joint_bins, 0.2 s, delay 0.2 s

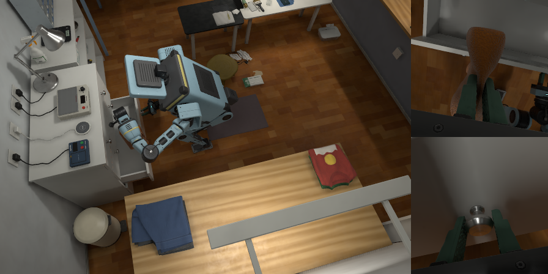R joints 43 36 -63 111 -54 -62 92, 455 -162 374, 91 0 -42, 0 -100 -1, 34. L joints 140 43 -76 112 100 -105 71, 517 188 751, 0 0 -100, 1 -100 0, 9. Torso joints 115. Base. Camera 208 1154 2414, -10 -43 -90, -97 23 -1

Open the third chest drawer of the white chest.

126 129 128 129 126 127 129 1 128 128 128 128 128 128 128 12 128 128 128 128
